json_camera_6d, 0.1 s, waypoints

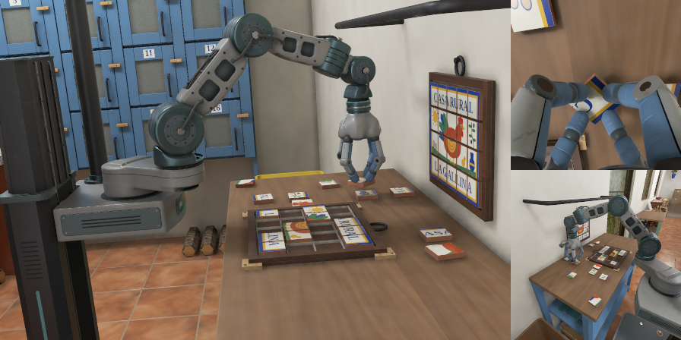R 270 9 1415, 8 97 22, 66 11 -74, 29, tips 0 -25 157, 23 0 157, 0 24 158, -25 0 158. Base. Camera 1224, -8 -97 -22
{"arm": {"position": [0.270, 0.009, 1.415], "rotation": [0.742, -0.211, 0.636, 0.665, 0.114, -0.738], "gripper": 0.029, "thumb": [0.000, -0.025, 0.157], "index": [0.023, 0.000, 0.157], "middle": [0.000, 0.024, 0.158], "ring": [-0.025, 0.000, 0.158]}, "base": [0.000, 0.000, 0.000]}

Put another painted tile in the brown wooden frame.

{"arm": {"position": [0.226, 0.031, 1.337], "rotation": [0.347, -0.235, 0.908, 0.935, 0.009, -0.354], "gripper": 0.015, "thumb": [0.000, -0.012, 0.151], "index": [0.005, 0.000, 0.148], "middle": [0.000, 0.005, 0.148], "ring": [-0.006, 0.000, 0.148]}, "base": [0.000, 0.000, 0.000]}
